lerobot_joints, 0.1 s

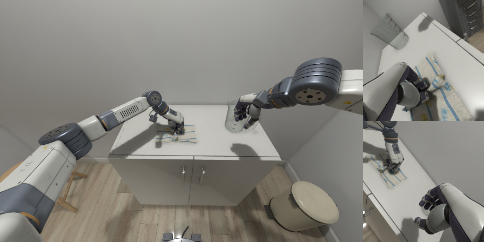R joints 127 67 -112 128 -97 63 -135, 470 -219 262, 0 -1 -100, 94 34 0, 26, tips 15 26 125, 21 67 125, 4 68 125, -12 67 121, -28 70 109. L joints 71 23 -75 70 99 -65 -52, 603 27 66, 0 0 -100, -1 100 0, 0, tips 14 -37 125, 19 -51 126, 4 -51 126, -13 -47 122, -27 -49 110. Torso joints 613. Base. Head 0 43. Camera 132 0 580, 73 0 -68, 0 -100 0
{"right_j1.pos": 126.6, "right_j2.pos": 66.8, "right_j3.pos": -112.3, "right_j4.pos": 128.2, "right_j5.pos": -97.1, "right_j6.pos": 63.1, "right_j7.pos": -135.4, "right_grip.pos": 28, "right_thumb_x.pos": 15.4, "right_thumb_y.pos": 26.1, "right_thumb_z.pos": 124.8, "right_index_x.pos": 20.9, "right_index_y.pos": 67.4, "right_index_z.pos": 125.4, "right_middle_x.pos": 3.8, "right_middle_y.pos": 67.7, "right_middle_z.pos": 125.0, "right_ring_x.pos": -12.4, "right_ring_y.pos": 67.4, "right_ring_z.pos": 121.4, "right_little_x.pos": -28.0, "right_little_y.pos": 69.7, "right_little_z.pos": 109.3, "left_j1.pos": 71.1, "left_j2.pos": 23.3, "left_j3.pos": -75.2, "left_j4.pos": 69.9, "left_j5.pos": 99.4, "left_j6.pos": -65.2, "left_j7.pos": -51.6, "left_grip.pos": 0, "left_thumb_x.pos": 13.9, "left_thumb_y.pos": -36.5, "left_thumb_z.pos": 125.4, "left_index_x.pos": 19.1, "left_index_y.pos": -50.8, "left_index_z.pos": 125.6, "left_middle_x.pos": 4.4, "left_middle_y.pos": -51.3, "left_middle_z.pos": 125.6, "left_ring_x.pos": -12.6, "left_ring_y.pos": -46.9, "left_ring_z.pos": 121.6, "left_little_x.pos": -27.1, "left_little_y.pos": -48.7, "left_little_z.pos": 109.5, "t1.pos": 612.7, "forward.pos": 0.0, "left.pos": 0.0, "turn_left.pos": 0.0, "pan.pos": 0.0, "tilt.pos": 43.0}

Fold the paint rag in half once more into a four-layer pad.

{"right_j1.pos": 126.5, "right_j2.pos": 66.8, "right_j3.pos": -112.3, "right_j4.pos": 128.0, "right_j5.pos": -97.1, "right_j6.pos": 63.0, "right_j7.pos": -135.5, "right_grip.pos": 28, "right_thumb_x.pos": 15.4, "right_thumb_y.pos": 26.1, "right_thumb_z.pos": 125.0, "right_index_x.pos": 21.0, "right_index_y.pos": 67.4, "right_index_z.pos": 125.4, "right_middle_x.pos": 3.8, "right_middle_y.pos": 67.9, "right_middle_z.pos": 125.0, "right_ring_x.pos": -12.4, "right_ring_y.pos": 67.5, "right_ring_z.pos": 121.4, "right_little_x.pos": -27.9, "right_little_y.pos": 69.7, "right_little_z.pos": 109.3, "left_j1.pos": 71.3, "left_j2.pos": 23.2, "left_j3.pos": -75.2, "left_j4.pos": 69.8, "left_j5.pos": 99.5, "left_j6.pos": -65.6, "left_j7.pos": -51.4, "left_grip.pos": 0, "left_thumb_x.pos": 16.6, "left_thumb_y.pos": -59.5, "left_thumb_z.pos": 116.8, "left_index_x.pos": 19.3, "left_index_y.pos": -37.9, "left_index_z.pos": 120.8, "left_middle_x.pos": 4.7, "left_middle_y.pos": -46.3, "left_middle_z.pos": 123.2, "left_ring_x.pos": -12.6, "left_ring_y.pos": -47.5, "left_ring_z.pos": 121.6, "left_little_x.pos": -27.4, "left_little_y.pos": -49.2, "left_little_z.pos": 109.5, "t1.pos": 612.6, "forward.pos": -0.1, "left.pos": 0.0, "turn_left.pos": 0.0, "pan.pos": 0.0, "tilt.pos": 43.0}
